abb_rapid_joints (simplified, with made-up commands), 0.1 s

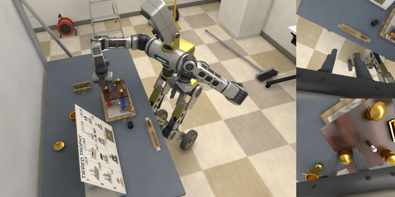R joints 100 36 -83 95 -81 102 -163, 453 -145 166, 0 0 -100, -70 72 0, 34. L joints 120 73 -73 120 -67 109 37, 333 287 293, 28 -9 -95, -29 -96 0, 42. Torso joints 274. Base. Camera 943 733 1106, -47 -49 -73, -69 72 -4
T_ROB_R: MoveAbsJ [99.6,35.9,-82.9,95.3,-81.0,101.9,-163.5], v10, fine, tool0;
T_ROB_R: g_MoveTo 34.3;
T_ROB_L: MoveAbsJ [120.1,72.5,-73.0,119.9,-67.2,109.4,36.9], v10, fine, tool0;
T_ROB_L: g_MoveTo 42.0;
Set_torso [274.2];
Set_base [0.0,0.0,0.0];

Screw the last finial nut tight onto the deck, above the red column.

T_ROB_R: MoveAbsJ [99.7,35.9,-82.9,95.4,-81.0,101.9,-162.8], v10, fine, tool0;
T_ROB_R: g_MoveTo 0.3;
